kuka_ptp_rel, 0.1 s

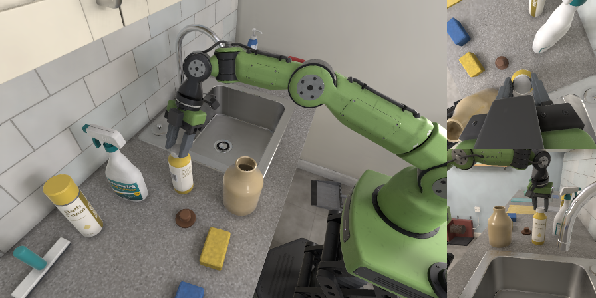R joints 5 67 18 35 -23 70 -53, 608 114 183, 10 41 -91, 97 -24 0, 41. Torso joints 336. Camera 319 470 656, 27 -63 -73, -90 -43 4

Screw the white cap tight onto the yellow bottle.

PTP_REL {A1 0.02, A2 -0.04, A3 -0.03, A4 0.10, A5 -0.04, A6 -0.07, A7 0.02}
GRIP(31.5)
